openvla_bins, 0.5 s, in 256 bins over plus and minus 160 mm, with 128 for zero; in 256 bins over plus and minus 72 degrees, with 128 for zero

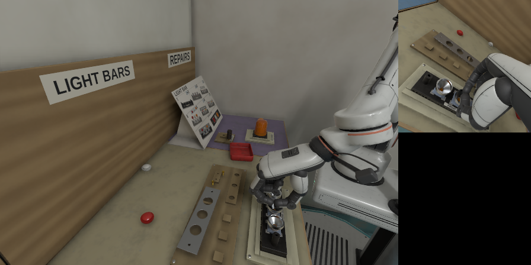R 203 204 522, -1 90 43, -95 -14 29, 0, tips 25 56 151, 27 77 151, 9 62 97, -14 57 87, -29 57 78. Base. Camera 471, 0 -89 -45

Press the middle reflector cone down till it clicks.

120 112 96 128 128 128 0 127 125 129 127 132 129 128 127 132 127 129 134 128 126 131 128 128 128
